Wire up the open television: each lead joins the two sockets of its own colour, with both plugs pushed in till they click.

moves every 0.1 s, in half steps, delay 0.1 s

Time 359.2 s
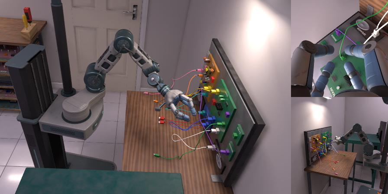C538 R574698474566522428570517569039t500471657i528500658m500529658r471500658e486636535

R476498493548528483500
R476496493548528483500
R476496493547530482500
R476498493545530483500
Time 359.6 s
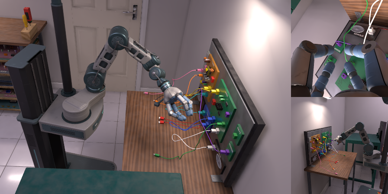C538 R568698473555542427584481551039t500471657i528500658m500529658r471500658e479632534

R476498493545532483500
R476496490544534485500
R477496491544536485500
R477498491542536486500
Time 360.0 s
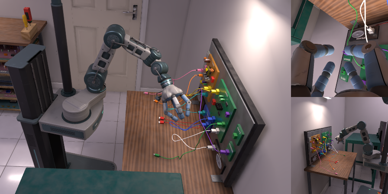C538 R562698471544559432588458520039t500471657i528500658m500529658r471500658e475630533

R477498491542538486500
R477498491541538487500
R479496490540540489500
R480498491538540490500
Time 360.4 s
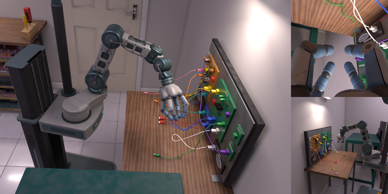C538 R557698470533574442584448481039t500471657i528500658m500529658r471500658e473629529

R482498490540542492500
R480498489538544493500
R480498489537544494500
R482500490535546496500
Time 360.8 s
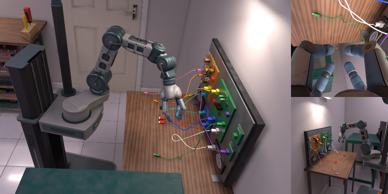C538 R553698469522587456568454443039t500471657i528500658m500529658r471500658e475628525

R483500489533546499500
R486500489533548501500
R486500489531550503500e537514469
R486498489528550506500
